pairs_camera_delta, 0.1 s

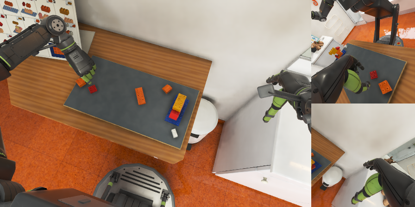R 311 -13 540, 0 36 93, 32 -88 34, 96, tips 15 -12 123, 21 106 124, 4 106 125, -13 107 122, -28 104 102. L -286 -107 815, 0 35 94, -65 -71 27, 25, tips 15 -19 124, 15 -75 125, 6 -43 74, -10 -40 66, -21 -39 59. Base. Camera 1563, 0 -36 -93

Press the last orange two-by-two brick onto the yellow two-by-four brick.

R: position x=+0 y=+0 z=+0 rotation rx=+0.0 ry=-0.1 rz=+0.0 | L: position x=-35 y=-6 z=+16 rotation rx=+0.0 ry=+0.2 rz=+1.8 grip=-1 thumb thumb_x=+0 thumb_y=+0 thumb_z=+0 index index_x=+1 index_y=+0 index_z=+0 middle middle_x=+0 middle_y=+0 middle_z=+0 ring ring_x=+0 ring_y=+0 ring_z=-1 little little_x=+1 little_y=+0 little_z=-1 | base forward=+0 left=+0 turn_left=+0.0
